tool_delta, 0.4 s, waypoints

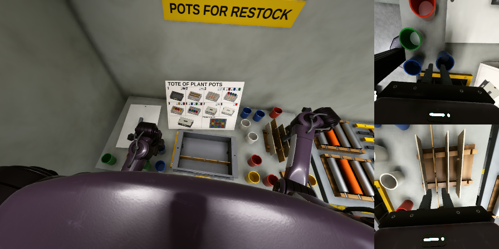R 527 635 279, -1 100 1, 99 1 -13, 25. L -153 655 232, 0 100 0, 14 0 99, 18. Base. Camera 753, 0 86 50, 100 0 0

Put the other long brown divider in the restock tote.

R499500546499499500500 L500500500 B500500500
